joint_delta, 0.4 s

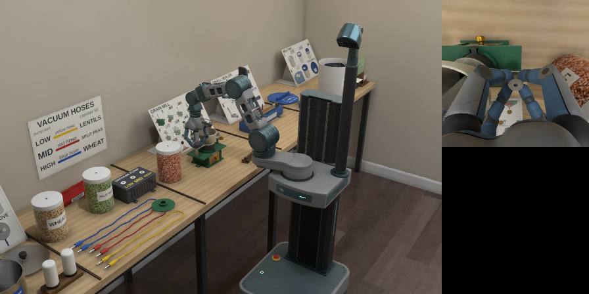R joints 72 18 26 93 0 61 -45, 108 -572 142, 0 0 -100, 70 -71 0, 21, tips 0 -19 157, 20 0 157, 0 21 157, -21 0 157. Torso joints 580. Base. Camera 1881 920 1280, -71 -54 -45, -60 80 -1

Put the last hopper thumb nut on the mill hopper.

R500500500500500501501511t500493500i506500501m500506501r494500501 B500500500
